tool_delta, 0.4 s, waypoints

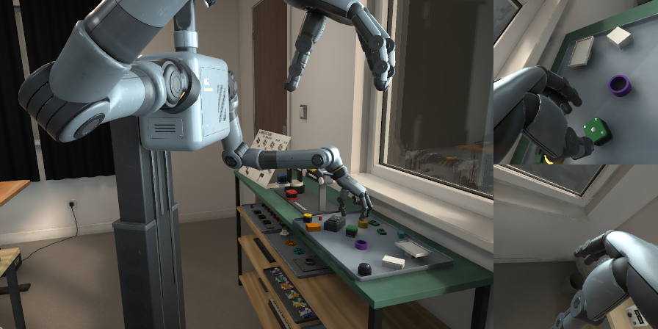R 116 -9 473, 0 100 0, 91 0 -42, 96, tips 17 -13 122, 29 106 123, 6 107 125, -18 107 121. L 359 432 1142, 0 100 0, -83 0 56, 47, tips 17 -15 123, 26 -78 125, 6 -78 124, -13 -40 67. Base. Camera 515, 0 21 98, 100 2 0

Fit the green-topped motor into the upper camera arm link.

R500500500t500500500i500500500 L502503545500500501501t500500500i500500500m500500500r500500501
